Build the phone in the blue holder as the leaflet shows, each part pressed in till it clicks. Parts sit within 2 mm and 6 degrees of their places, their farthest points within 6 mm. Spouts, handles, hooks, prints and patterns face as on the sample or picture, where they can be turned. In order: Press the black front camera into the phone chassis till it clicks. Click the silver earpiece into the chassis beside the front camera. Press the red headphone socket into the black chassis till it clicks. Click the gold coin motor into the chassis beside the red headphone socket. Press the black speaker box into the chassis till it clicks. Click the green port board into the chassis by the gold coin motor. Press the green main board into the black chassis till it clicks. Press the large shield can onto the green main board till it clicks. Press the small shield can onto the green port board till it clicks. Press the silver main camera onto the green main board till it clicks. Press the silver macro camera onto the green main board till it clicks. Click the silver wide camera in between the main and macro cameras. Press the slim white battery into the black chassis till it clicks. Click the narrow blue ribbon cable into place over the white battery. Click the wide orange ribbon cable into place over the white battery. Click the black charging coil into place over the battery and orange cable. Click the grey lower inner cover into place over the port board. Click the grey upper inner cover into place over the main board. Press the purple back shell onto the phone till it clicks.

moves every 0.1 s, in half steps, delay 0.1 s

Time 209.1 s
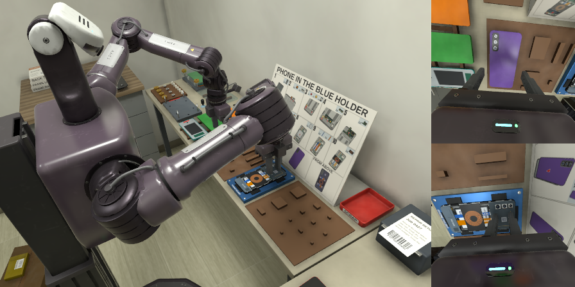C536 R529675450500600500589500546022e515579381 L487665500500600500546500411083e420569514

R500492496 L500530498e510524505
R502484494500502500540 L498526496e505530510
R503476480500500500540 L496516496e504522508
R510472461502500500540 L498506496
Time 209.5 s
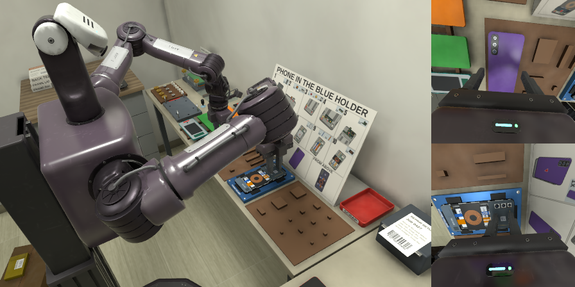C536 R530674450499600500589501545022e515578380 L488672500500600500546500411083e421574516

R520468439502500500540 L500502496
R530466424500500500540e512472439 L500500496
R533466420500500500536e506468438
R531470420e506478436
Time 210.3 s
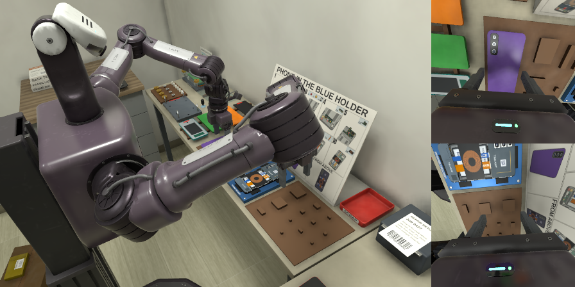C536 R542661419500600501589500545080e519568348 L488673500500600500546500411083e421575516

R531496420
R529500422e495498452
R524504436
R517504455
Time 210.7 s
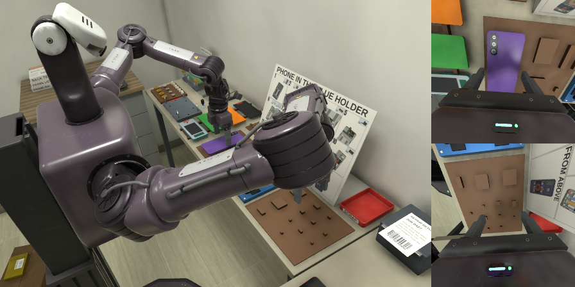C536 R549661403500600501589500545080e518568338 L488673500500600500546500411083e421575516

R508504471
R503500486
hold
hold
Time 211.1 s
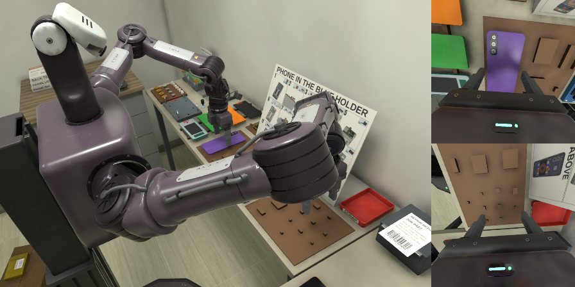C536 R551661397500600501589500546080e518568333 L488673500500600500546500411083e421575516

hold
hold
hold
R498500500
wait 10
L498508500
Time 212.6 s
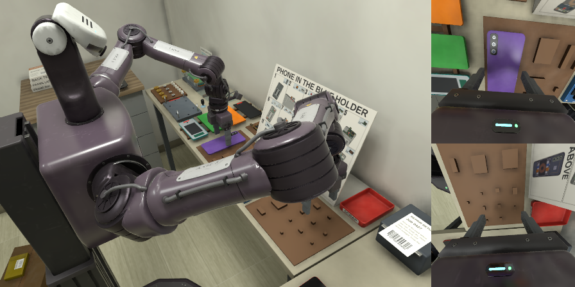C536 R551661397500600501589500545080e518568334 L488673500500600500546500411083e421575516

L498518502
L498518500
L498512500
L498508500
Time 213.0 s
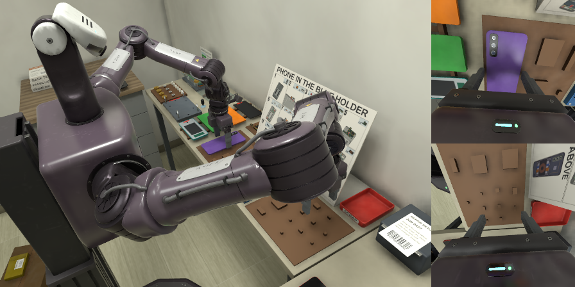C536 R552661397500600501589500545080e518568334 L488677500500600500546500411083e421577516

L498504498
Le504510502
hold
hold
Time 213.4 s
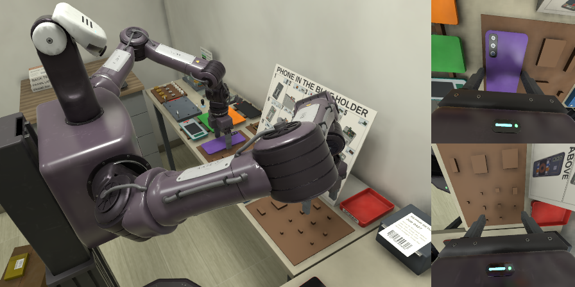C536 R551661397500600501589500545080e518568333 L488678500500600500546500411083e421578517

L500498500500500500486
hold
hold
hold
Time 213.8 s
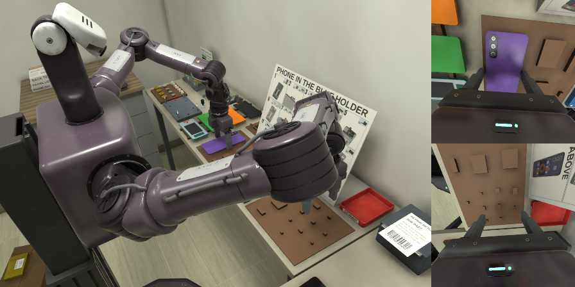C536 R552661397500600501589500545080e518568333 L488678501500600500546500411078e422578517

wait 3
L498500498500500500490
hold
hold
L498486498
L498476496
L507476482
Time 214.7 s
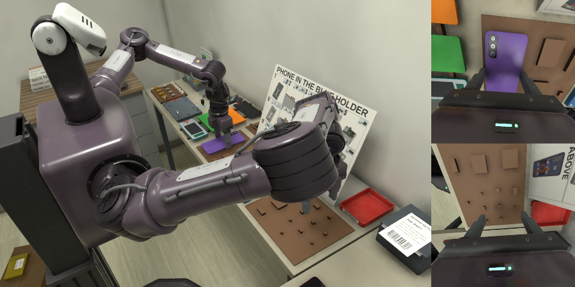C536 R552661397500600501589500545080e518568334 L488677500500600500546500411076e421578517

L518484463
R498498498 L530486440
L539484422
L543484415
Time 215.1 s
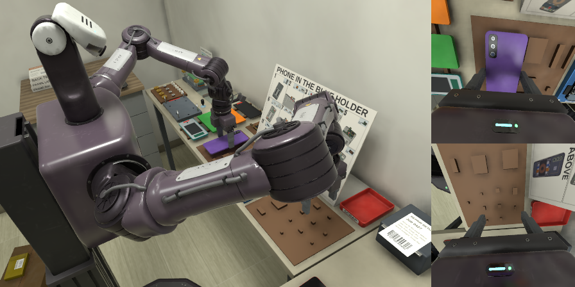C536 R551661397500600500589500545080e518568334 L492673493500600500546500411076e426576514

L543488415e566490460
L541492415e566492456
L541494415e563498454
L541498415
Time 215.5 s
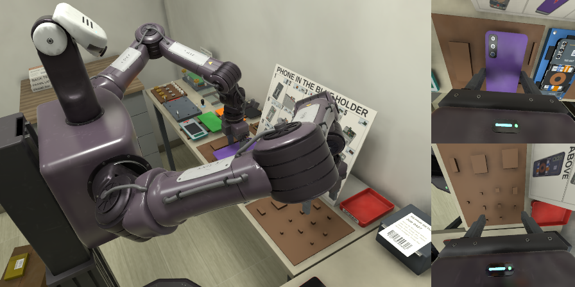C536 R551661397500600501589500545080e518568333 L503670472500600500546500411076e444574504

L543500417
L541502417
L539504422
L530506436
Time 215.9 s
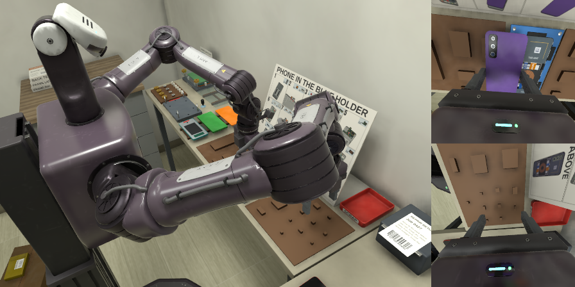C536 R552661397500600501589500545080e518568333 L513671453499600500546500411076e456576491

L521506453
L512502473
L503500490
L500500498
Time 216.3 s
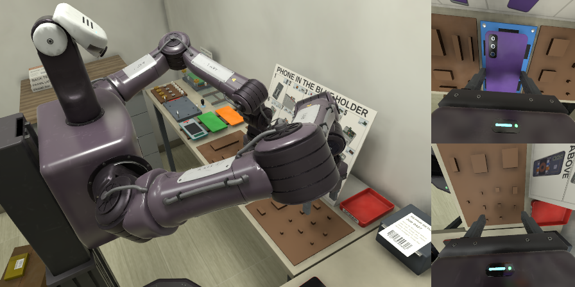C536 R552661396500600501589500545080e518568333 L517672444500600500546500411076e461578486

hold
hold
hold
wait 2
L496498502
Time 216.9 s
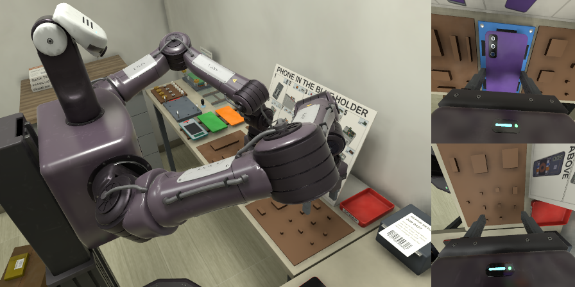C536 R552661397500600501589500545080e518568333 L518672444500600500546500411076e461578485

hold
L496498502
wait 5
L498504502
L500508502
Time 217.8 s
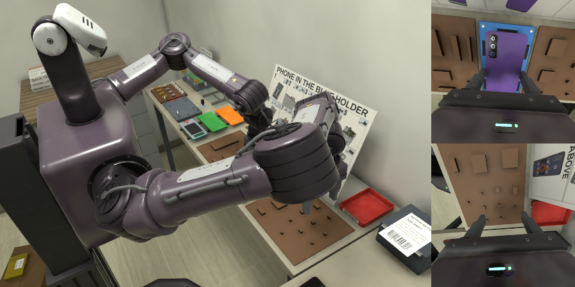C536 R552661397500600501589500545080e518568333 L518672444500600500546500411076e461578486

L500508500
L498508500
L496506500500500498500
L496506500
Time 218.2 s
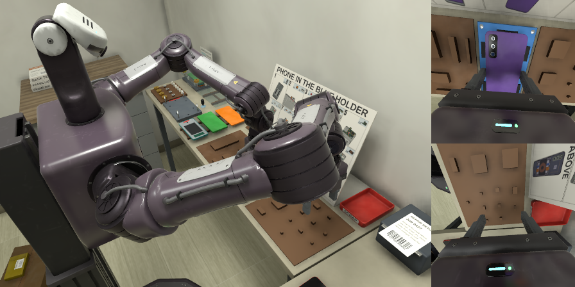C536 R552661397500600501589500545080e518568333 L518674444500600500546500411076e461579485

L496510500
L498516502
L498520502
L498526502
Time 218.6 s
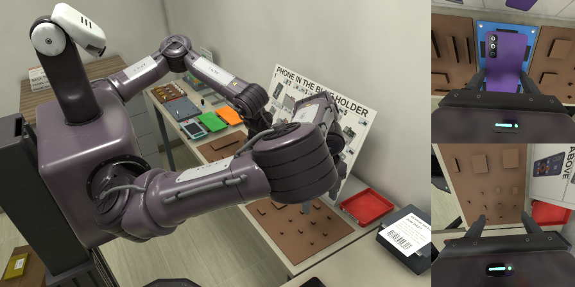C536 R551661396500600501589500545080e518568333 L518675444501600500546500411076e461580486

L498528502
hold
hold
L498528502
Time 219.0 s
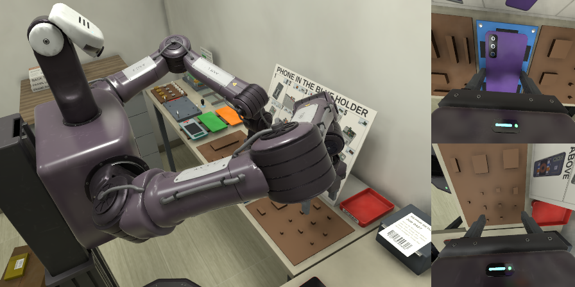C536 R551661397500600501589500545080e518568334 L518675444501600500546500411076e462580486

L498530502
L498532502
L498534502
L498534502
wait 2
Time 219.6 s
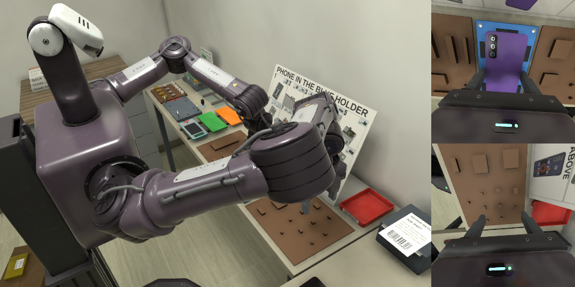C536 R551661397500600501589500545080e518568334 L518676444501600500546500411076e462581485

hold
L498514502e504498494
L498502502500500502510e502496496
L498498502500500500506
hold
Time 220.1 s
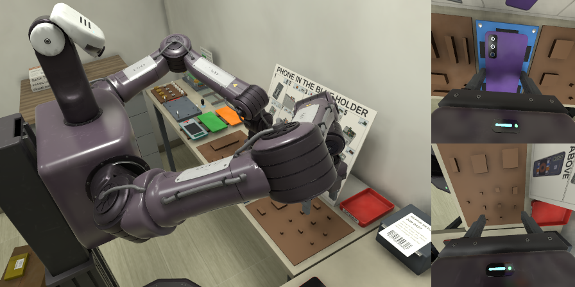C536 R552662397500600501589500545080e518568334 L518676444500600500546500411076e462579485

hold
L496496500
L496486500
L494472502500500500528
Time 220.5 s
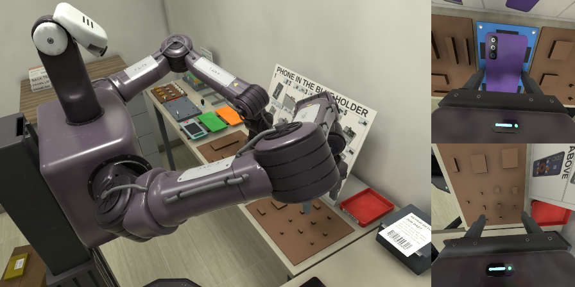C536 R552661397500600501589500545080e518568333 L518675444501600500546500411082e461579486

L489462517
L480454533
L469442554e458456533
L462434568e444440533
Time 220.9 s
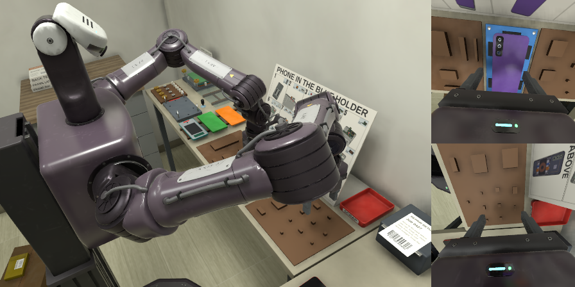C536 R552661396500600501589500545080e518568333 L516668448500600500546500411096e458575489

L456440573e440454538
L456454573e442474540
L458470573
L462482570
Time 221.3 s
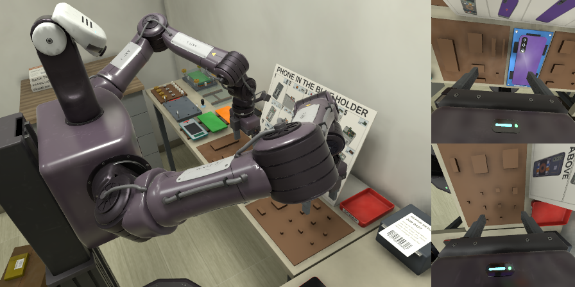C536 R551661397500600501589500545080e518568333 L508656463501600500546500411110e444565498

L467494558
L474502542
L483504523
L491502511
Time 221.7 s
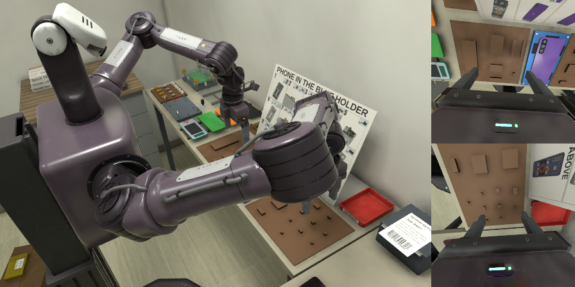C536 R551661397500600501589500545080e518568333 L501654476501600500546500411110e434565505

hold
hold
hold
hold
hold
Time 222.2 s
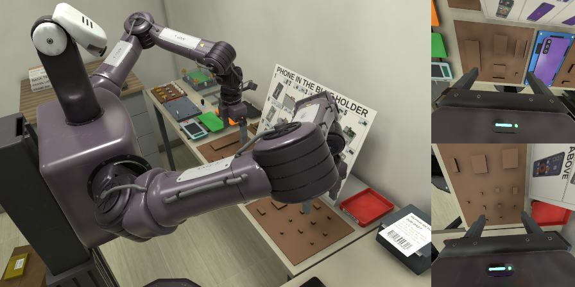C536 R551661397500600501589500545080e518568333 L500654478500600500546500411110e433565506

L500500498
hold
hold
hold
hold
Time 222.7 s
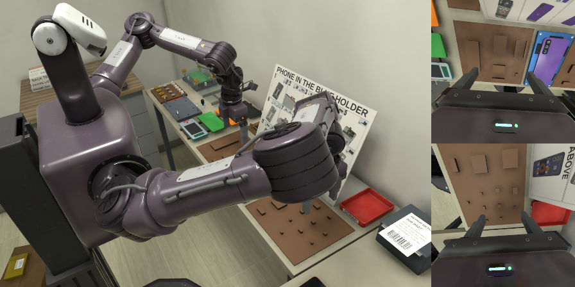C536 R551661397500600501589500545080e518568333 L500654477500600500546500411110e434565505

hold
hold
hold
hold
